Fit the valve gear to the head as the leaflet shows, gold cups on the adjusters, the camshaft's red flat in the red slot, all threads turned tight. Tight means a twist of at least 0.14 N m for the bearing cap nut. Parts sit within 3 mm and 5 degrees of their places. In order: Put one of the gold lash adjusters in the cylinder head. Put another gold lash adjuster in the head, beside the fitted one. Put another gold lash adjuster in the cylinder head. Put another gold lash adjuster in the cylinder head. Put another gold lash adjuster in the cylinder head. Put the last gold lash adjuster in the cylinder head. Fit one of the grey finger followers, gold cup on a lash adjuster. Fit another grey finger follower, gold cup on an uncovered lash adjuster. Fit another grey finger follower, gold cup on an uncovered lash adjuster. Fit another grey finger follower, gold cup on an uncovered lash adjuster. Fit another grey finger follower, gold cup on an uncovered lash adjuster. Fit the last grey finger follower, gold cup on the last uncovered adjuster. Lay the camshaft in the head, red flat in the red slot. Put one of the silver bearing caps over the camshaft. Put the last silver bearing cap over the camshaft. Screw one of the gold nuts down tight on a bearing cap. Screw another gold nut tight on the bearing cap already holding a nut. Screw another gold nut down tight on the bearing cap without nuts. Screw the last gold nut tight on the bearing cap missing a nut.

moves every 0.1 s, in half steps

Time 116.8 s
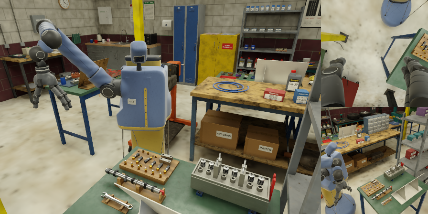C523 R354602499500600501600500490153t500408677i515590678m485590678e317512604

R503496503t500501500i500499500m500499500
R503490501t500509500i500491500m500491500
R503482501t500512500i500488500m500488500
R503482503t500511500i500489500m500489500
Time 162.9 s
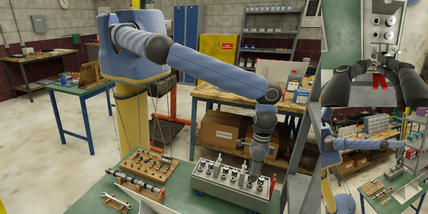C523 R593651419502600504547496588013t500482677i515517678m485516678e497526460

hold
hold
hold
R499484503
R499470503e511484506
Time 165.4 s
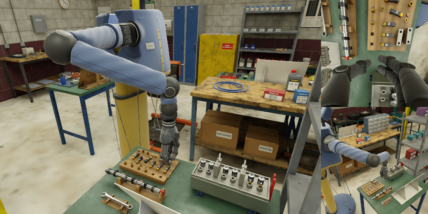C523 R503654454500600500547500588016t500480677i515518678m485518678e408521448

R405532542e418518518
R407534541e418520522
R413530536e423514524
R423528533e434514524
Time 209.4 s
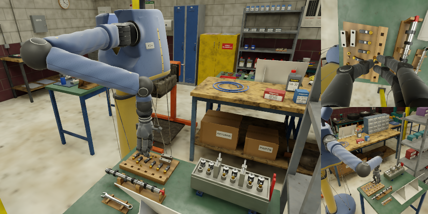C523 R481655468500600501461501408000t500489676i515515678m485507677e383527456

R605472465499496498500e592488466
R603474466497496499500e594488470
R602474464498496501500
R602474464500496500500
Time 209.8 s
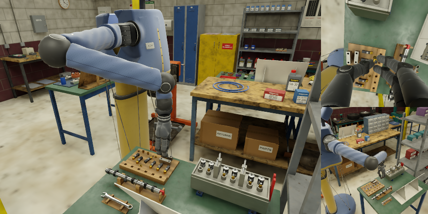C523 R503649460500600501464501407000t500489676i515515678m485507677e405524449

R602474464499496498500
R601474467497496499500
R601472467497496499500e592488489
R598474468499496498500e591486493
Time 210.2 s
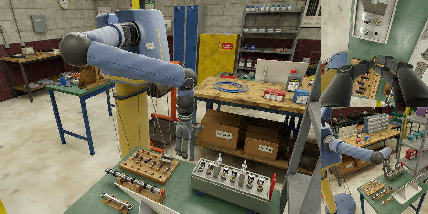C523 R526645452500600501467501406000t500489676i515515678m485507677e425522446

R582482473499496498500
R563498480
R536524488498498501500
R517540494
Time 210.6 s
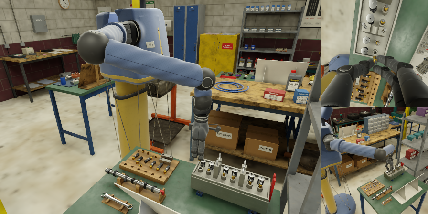C523 R540645447500600501469501405000t500489676i515515678m485507677e439521445

R504542500
R502530504
R498514505
R500502504499500498500
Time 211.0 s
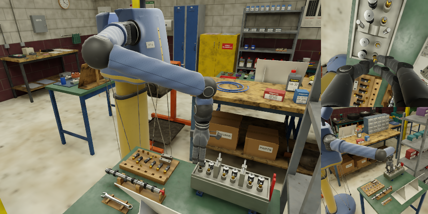C523 R541653447499600501469501405000t500489676i515515678m485507677e442525446

R499496503
hold
hold
hold
hold
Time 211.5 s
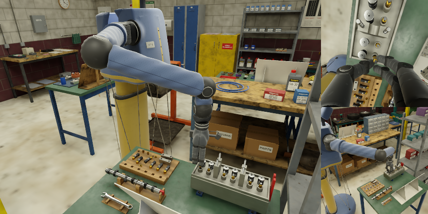C523 R541653447500600501469501405000t500489676i515515678m485507677e441525446

hold
hold
R500496504
hold
Rt500503499i500492497
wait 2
R500498504496500502500
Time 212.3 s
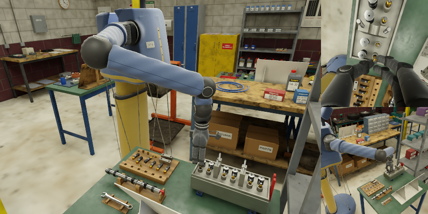C523 R541653447500600501469501405000t500488677i515514678m485507677e441525446

R503500505492500502500
R503504505492500502500
R500508504495500503500
R500510504
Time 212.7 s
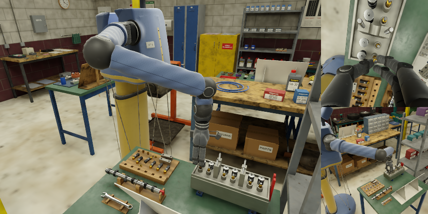C523 R541654447499600496469496405000t500488677i515514678m485507677e443526446

R500512504
R499512503
R499510503
R499506503
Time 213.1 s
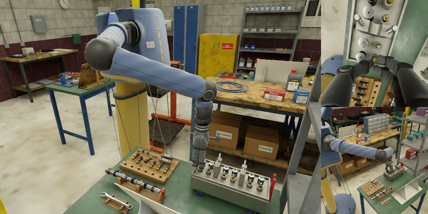C523 R541657447498600496469496405000t500488677i515514678m485507677e444527446

hold
hold
hold
Rt500502499i500496499
Rt500501500i500499500
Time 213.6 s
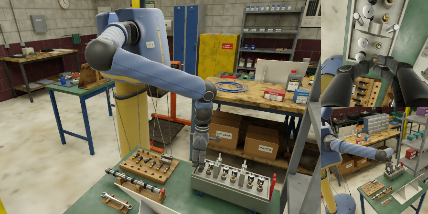C523 R541658447498600496469496405000t500488677i515514678m485507677e444528446

Rt500498500i500502500m500502500
Rt500497500i500503500m500503500
R500496504t500496499i500504499m500505500
Rt500496500
